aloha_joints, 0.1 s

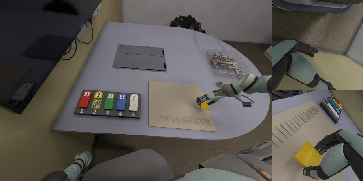R joints 4 108 -44 95 -29 56 45, 308 -496 813, 1 2 -100, 35 94 2, 40, tips 13 12 105, 17 65 105, 3 64 105. L joints 24 1 -1 11 11 -89 1, 109 304 469, -79 60 -5, 8 19 98, 81, tips 13 10 103, 18 -89 104, 3 -90 105. Torso joints 214. Base. Head -17 46. Camera 150 -25 1327, 54 -20 -81, -29 -96 5
[0.427, 0.016, -0.017, 0.191, 0.187, -1.550, 0.019, 1.00, 0.013, 0.010, 0.103, 0.018, -0.089, 0.104, 0.003, -0.090, 0.105, 0.069, 1.881, -0.766, 1.656, -0.513, 0.985, 0.788, 0.49, 0.013, 0.012, 0.105, 0.017, 0.065, 0.105, 0.003, 0.064, 0.105, 0.214, 0.000, 0.000, 0.000, -0.300, 0.799]

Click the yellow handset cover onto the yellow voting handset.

[0.427, 0.016, -0.017, 0.191, 0.187, -1.550, 0.019, 1.00, 0.013, 0.010, 0.103, 0.018, -0.089, 0.104, 0.003, -0.090, 0.105, 0.105, 1.877, -0.743, 1.774, -0.551, 0.873, 0.940, 0.31, 0.015, 0.048, 0.093, 0.017, 0.042, 0.099, 0.004, 0.051, 0.102, 0.214, 0.000, 0.000, 0.000, -0.299, 0.799]
